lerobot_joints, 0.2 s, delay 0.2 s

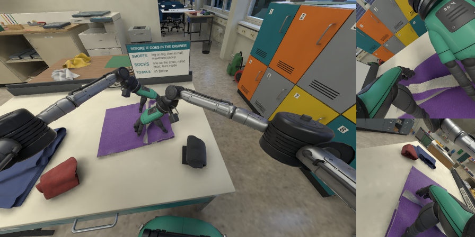R joints 82 6 -82 69 100 -60 -50, 479 166 801, -3 7 -100, -23 97 7, 96, tips 15 -17 121, 21 105 124, 4 107 125, -13 107 121, -28 104 102. L joints 78 40 -67 65 97 -68 -52, 627 202 804, -2 5 -100, -36 93 6, 96, tips 15 12 123, 21 -107 123, 4 -109 124, -13 -107 122, -28 -105 102. Torso joints 187. Base. Head 6 36. Camera 172 9 1231, 68 8 -73, 10 -100 -2
{"right_j1.pos": 81.8, "right_j2.pos": 5.8, "right_j3.pos": -81.5, "right_j4.pos": 69.1, "right_j5.pos": 100.3, "right_j6.pos": -59.7, "right_j7.pos": -50.0, "right_grip.pos": 100, "right_thumb_x.pos": 15.5, "right_thumb_y.pos": -17.1, "right_thumb_z.pos": 121.2, "right_index_x.pos": 21.1, "right_index_y.pos": 105.0, "right_index_z.pos": 124.5, "right_middle_x.pos": 4.4, "right_middle_y.pos": 106.9, "right_middle_z.pos": 125.0, "right_ring_x.pos": -12.9, "right_ring_y.pos": 106.7, "right_ring_z.pos": 121.3, "right_little_x.pos": -28.1, "right_little_y.pos": 104.4, "right_little_z.pos": 102.2, "left_j1.pos": 78.5, "left_j2.pos": 40.3, "left_j3.pos": -66.9, "left_j4.pos": 65.4, "left_j5.pos": 97.1, "left_j6.pos": -67.6, "left_j7.pos": -52.2, "left_grip.pos": 100, "left_thumb_x.pos": 14.9, "left_thumb_y.pos": 12.3, "left_thumb_z.pos": 122.8, "left_index_x.pos": 20.8, "left_index_y.pos": -106.7, "left_index_z.pos": 123.4, "left_middle_x.pos": 4.1, "left_middle_y.pos": -108.9, "left_middle_z.pos": 124.3, "left_ring_x.pos": -12.6, "left_ring_y.pos": -106.6, "left_ring_z.pos": 121.8, "left_little_x.pos": -28.5, "left_little_y.pos": -104.5, "left_little_z.pos": 102.0, "t1.pos": 186.7, "forward.pos": 0.0, "left.pos": 0.0, "turn_left.pos": 0.0, "pan.pos": 5.7, "tilt.pos": 35.5}

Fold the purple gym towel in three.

{"right_j1.pos": 82.2, "right_j2.pos": 4.4, "right_j3.pos": -82.0, "right_j4.pos": 68.2, "right_j5.pos": 99.6, "right_j6.pos": -59.8, "right_j7.pos": -49.2, "right_grip.pos": 100, "right_thumb_x.pos": 15.0, "right_thumb_y.pos": -10.4, "right_thumb_z.pos": 123.5, "right_index_x.pos": 21.1, "right_index_y.pos": 106.2, "right_index_z.pos": 124.3, "right_middle_x.pos": 4.4, "right_middle_y.pos": 107.2, "right_middle_z.pos": 125.0, "right_ring_x.pos": -12.8, "right_ring_y.pos": 106.9, "right_ring_z.pos": 121.3, "right_little_x.pos": -28.1, "right_little_y.pos": 103.9, "right_little_z.pos": 102.4, "left_j1.pos": 77.6, "left_j2.pos": 41.5, "left_j3.pos": -66.2, "left_j4.pos": 66.2, "left_j5.pos": 97.8, "left_j6.pos": -67.2, "left_j7.pos": -53.2, "left_grip.pos": 100, "left_thumb_x.pos": 15.0, "left_thumb_y.pos": 12.5, "left_thumb_z.pos": 122.5, "left_index_x.pos": 20.9, "left_index_y.pos": -106.1, "left_index_z.pos": 124.3, "left_middle_x.pos": 4.1, "left_middle_y.pos": -103.6, "left_middle_z.pos": 126.0, "left_ring_x.pos": -12.5, "left_ring_y.pos": -106.7, "left_ring_z.pos": 121.8, "left_little_x.pos": -28.0, "left_little_y.pos": -104.4, "left_little_z.pos": 102.4, "t1.pos": 186.6, "forward.pos": 0.0, "left.pos": 0.1, "turn_left.pos": 0.0, "pan.pos": 5.5, "tilt.pos": 35.6}
